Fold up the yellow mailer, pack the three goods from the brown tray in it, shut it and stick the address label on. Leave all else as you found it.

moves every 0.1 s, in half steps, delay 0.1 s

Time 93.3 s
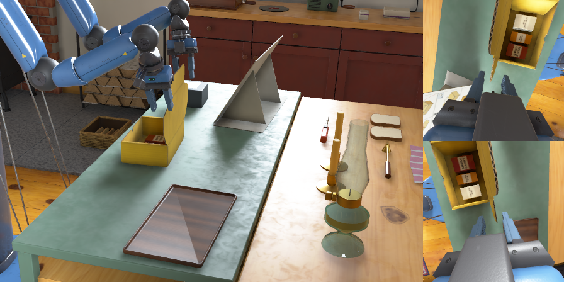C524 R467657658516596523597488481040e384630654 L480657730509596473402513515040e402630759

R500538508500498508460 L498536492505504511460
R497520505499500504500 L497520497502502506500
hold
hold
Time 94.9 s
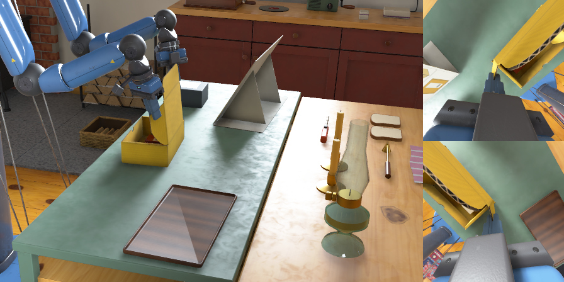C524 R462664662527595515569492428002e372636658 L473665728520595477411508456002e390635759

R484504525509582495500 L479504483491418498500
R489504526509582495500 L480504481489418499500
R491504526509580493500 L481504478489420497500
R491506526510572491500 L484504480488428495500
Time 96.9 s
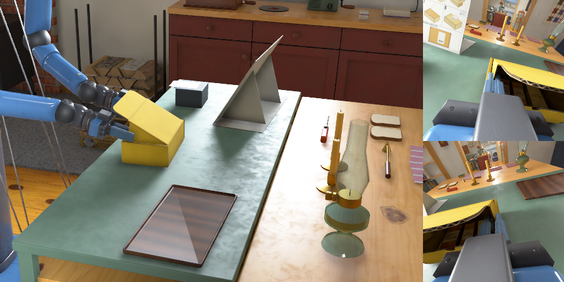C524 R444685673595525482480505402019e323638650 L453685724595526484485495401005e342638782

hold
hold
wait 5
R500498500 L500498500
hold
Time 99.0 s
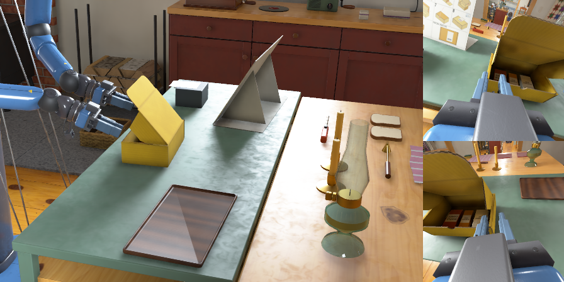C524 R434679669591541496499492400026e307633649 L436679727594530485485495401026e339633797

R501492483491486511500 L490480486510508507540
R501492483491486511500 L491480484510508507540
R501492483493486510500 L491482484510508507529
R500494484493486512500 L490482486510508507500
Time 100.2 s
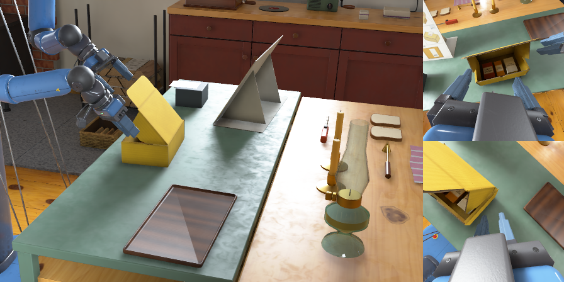C524 R447677657554581521565476428026e338641661 L430654709571566477448527419094e346638786

R554522516471448544500 L544442458539530528500
R546528531470448542500 L563454466538530525500
R538534539470450542500 L578466474533532515500
R524526535476462532500 L564478484523524508500
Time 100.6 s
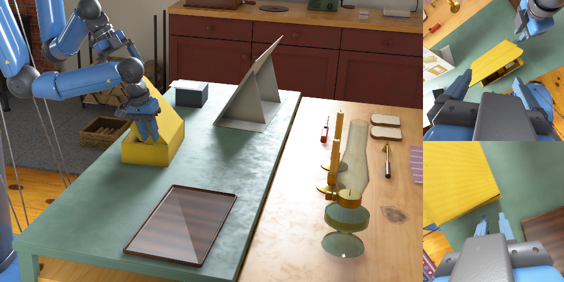C524 R460682660517597515593489465026e371636658 L440642699551585485425535444094e368640756

R509510518487482514500 L530490496509512504500
R497500505497496503500
hold
hold
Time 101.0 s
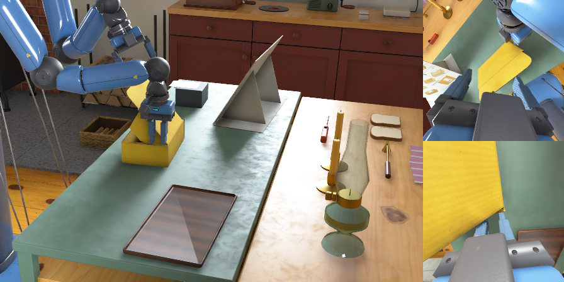C524 R463685664500600505598501483026e383631660 L449640697545588488418536457094e377637748

L499500498
R504502499
R504502499 L504502499
R502502499 L501502498
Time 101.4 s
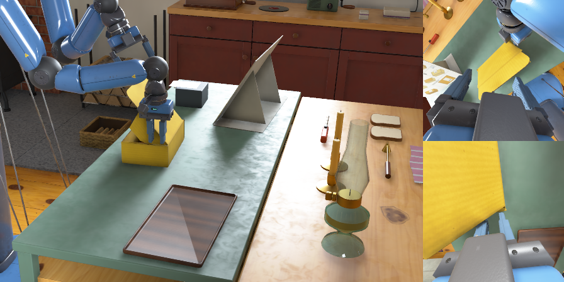C524 R463685664501600505598500483026e382631660 L448639697546588488418537456094e377637748

hold
hold
hold
R501510498 L504506501502498501500
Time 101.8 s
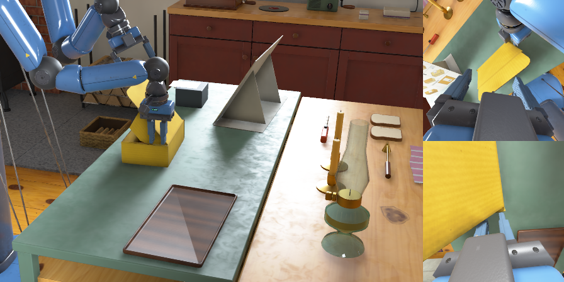C524 R463685664501600505598500483026e383631660 L448640696546588488418537456094e377637748

R503522497 L508514500504498505500
R501522498 L508518498504500507500
R500518500 L508518498504500507500
R500516500 L508520498504498505500
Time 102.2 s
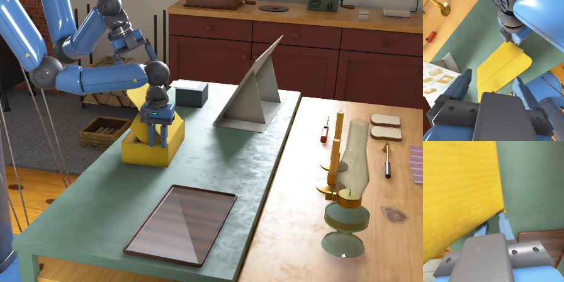C524 R463689664501600505598500483026e383631660 L449642696543590490417535457094e379637747

R500522500 L506524498504498505500
R500526500 L494528502502500501500
R498528501 L482532503501500496500
R498530499 L476536505498500486500
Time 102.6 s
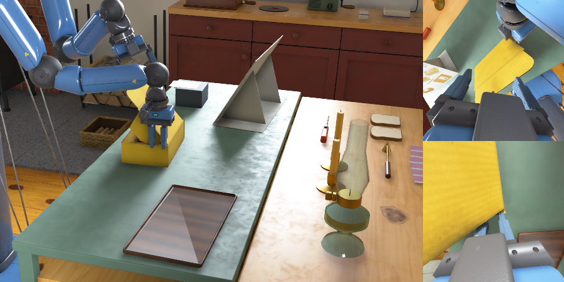C524 R464689664502600506598499483026e384630660 L449647696541591492416534457094e378637748

L476540505495500476500
L478546504495498468500
L485550504495500466500
L492558502496500470500
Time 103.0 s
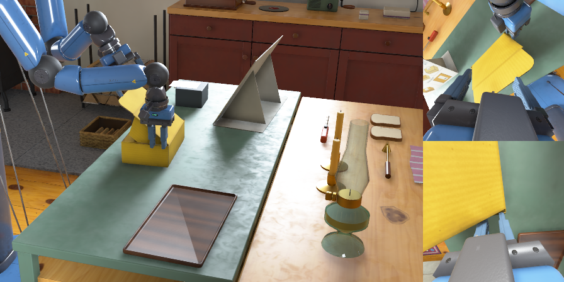C524 R464689664502600506598499483026e384631660 L442654697555583490423545455094e366640759

L502566499497498476500
R498530499 L519572495499498490500
L535570490501498504500
L543556490504498522500
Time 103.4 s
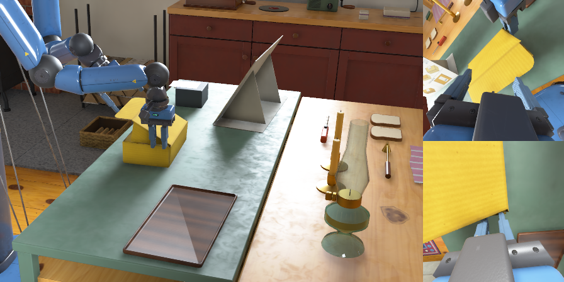C524 R464689664502600506598499482025e384630660 L439667698565575487429555455094e358641769

L543536490507498533500
R494530500499500502500 L529518494505498524500
hold
hold
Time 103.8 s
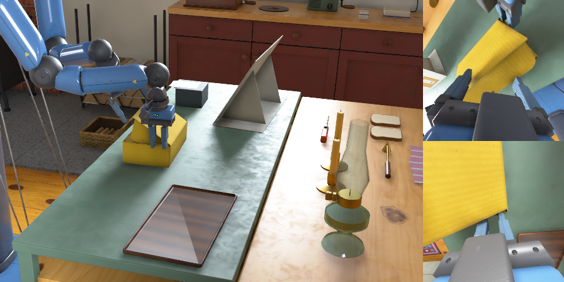C524 R464689664502600506598499482025e384631660 L445675697551586490420542457094e364641761

hold
L528516496505500519500
L544528494508502535500
L542528494505502524500
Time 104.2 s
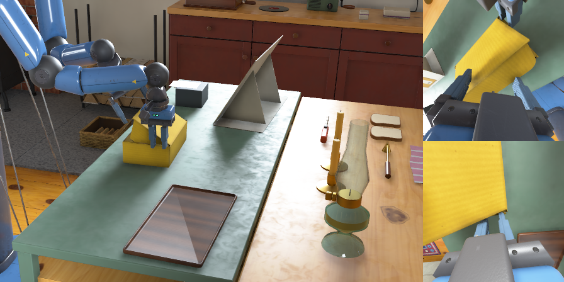C524 R464689664502600506598499482025e384631660 L446677697545589492418538457094e367640758

L527528499501500504500
L509528502498498486500
L495526504498502478500
L484520509507518502500
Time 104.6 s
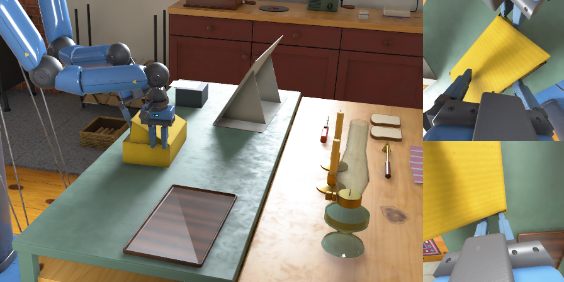C524 R464689664502600506598499482025e384631660 L451682696540591492415533459094e371639755

L480516516519530532500
L485516513519522545500
L491520505511508545500
L496522501508502542500
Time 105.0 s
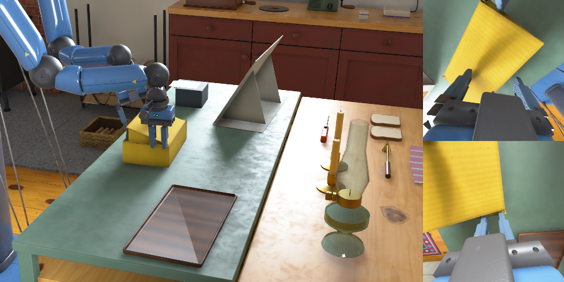C524 R464689664502600506598499482025e384631660 L447685698525597495406523475094e374639754

L498520501506500538500
L502516499506500527500
L504514499504500520500
L504510499
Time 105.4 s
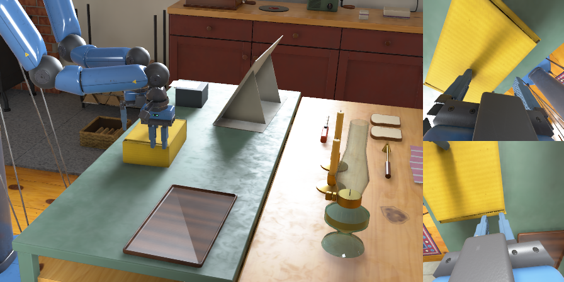C524 R464689664502600506598499482026e384631660 L446689699499600500403500477093e384636747

hold
hold
R496498499 L504474499501500502500
R489470497499504502540 L504448507500500500460
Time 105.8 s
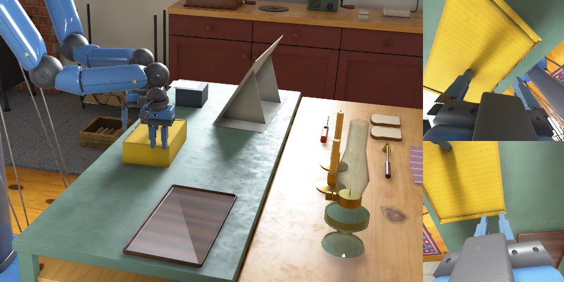C524 R464689664502600506598499482026e384631660 L446689699496600501403496476094e386635746

R468456488502528493540 L508454542500504492460
R436460479507554488540 L507478583500508485460
R416472474510566485540 L504490603501510481500
R413482471510568485540 L505492605501510481460
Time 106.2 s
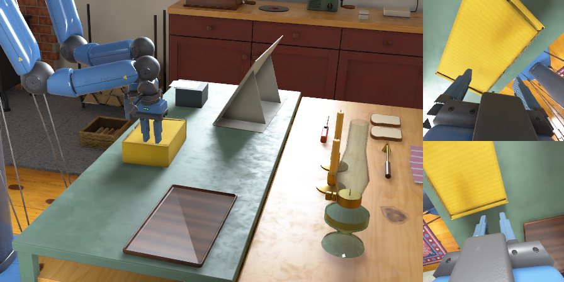C524 R457682661507599508593497462036e373635659 L448682708500600501402500479093e382637751

R417494469510568485540 L508496604501510481460
R420500466511568487529 L515498604501510481473
R420502466511568487500 L514500602501510481500
R418500467510566485500 L512500603501510481500
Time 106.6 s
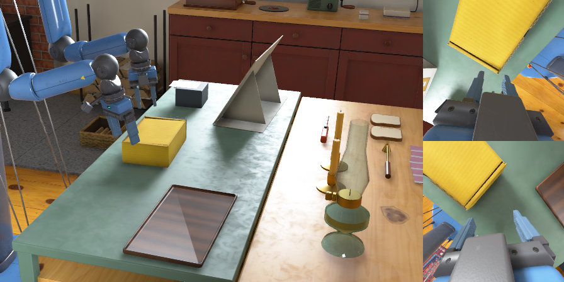C524 R438680654523597508561492421093e347641659 L449680731515599500402514487037e369640762

R416500466510566485500 L508498604500510479500
R414500466510566485500 L508498604502510479500
R416504466510566485500 L510498601503510481500
R424506467509562487500 L510498601501510481500
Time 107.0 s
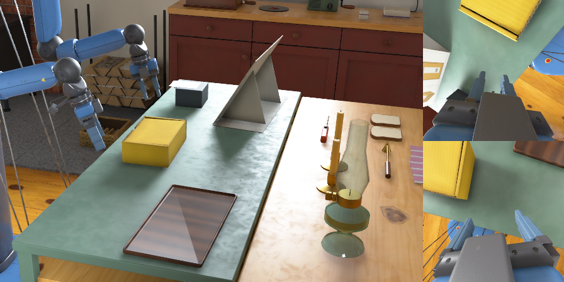C524 R420680647537593500513495401094e322639665 L451680753529596498404529495036e358641766

R453506480506538492500 L512500603500510479500
R486504494501512498500 L512500603500510479500
L512498603501510481500
L512498601503510481500
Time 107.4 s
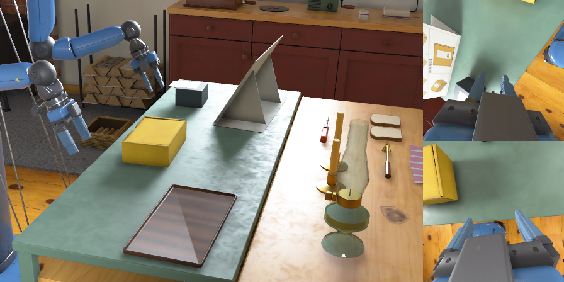C524 R409681642542590493483500401094e308634670 L453679776542591494409542502036e352641765

R500500500500500500500 L510498601503510481500
L508498604501510481500
L510496603501510481500
L510494603501508481500
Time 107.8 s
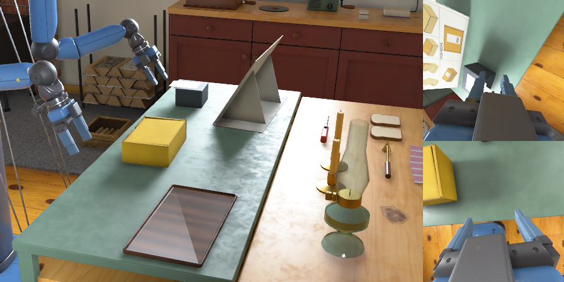C524 R409681642542591493483500401094e309634670 L456679798554584491417555509036e356641764

L510494603501508481500
L508496595501508483500
L504498557501506489500
R500500500 L501498518
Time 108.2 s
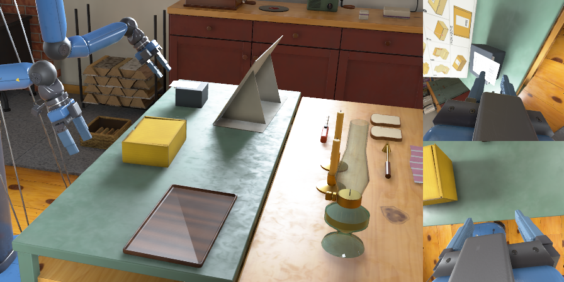C524 R409681642542591493483500401094e308634670 L458678820564575486426566515036e364641771

hold
hold
hold
hold
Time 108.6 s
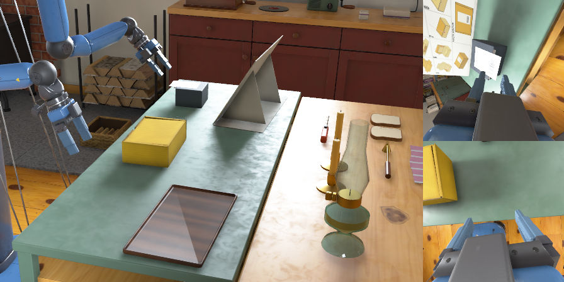C524 R409681642542591493483500401094e309634670 L458678823566574486428567516036e365640772

hold
R499498502
hold
hold
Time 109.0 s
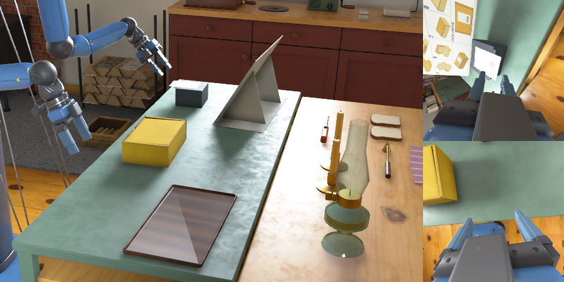C524 R409681642542591493483500401094e308634670 L458678823566574486427567516036e365641772

hold
L512522499
L525544499
L531552498
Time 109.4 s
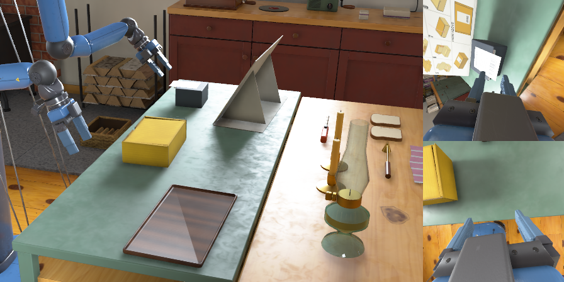C524 R409681642542590493483500401094e308634670 L459680822566574486427567516036e366640773

L532548495
L540530493
L543510490
L527488492
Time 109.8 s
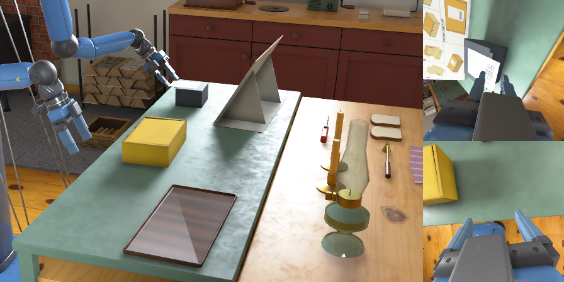C524 R409681643542591493483500401094e308634670 L467689821565574486427567516036e370640775

L508472498
L504466499
L504470499
R500500500 L502482499
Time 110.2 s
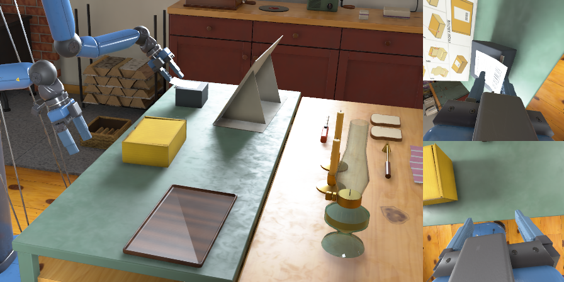C524 R409681642542591493483500401094e308634670 L471685820565574486427567516036e372640776

L500494500
hold
L500500500500500500464
hold
